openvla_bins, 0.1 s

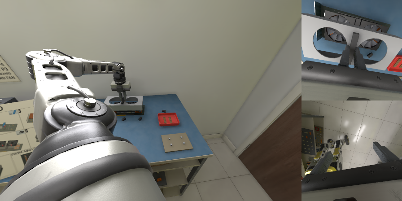R 394 327 -83, 0 81 58, 54 49 -68, 110. L -184 -11 679, 0 82 58, 100 -1 1, 13. Base. Head 57 36. Camera 1361, 0 -81 -58

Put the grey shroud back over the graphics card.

128 128 128 128 128 128 255 129 130 134 128 128 128 0 128 128 128 128 128
